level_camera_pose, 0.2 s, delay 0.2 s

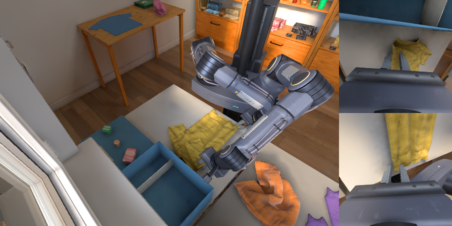R 301 779 630, -36 85 37, -59 -52 61, 22. L 95 779 431, -37 85 38, -59 -52 62, 22. Base. Camera 814, -4 72 69, 100 6 0
R575695408464585537441448561022 L524695358463585538441448562022 B500500500

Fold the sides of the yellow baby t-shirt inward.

R577691406469590532438455564022 L526691356469590532438456565022
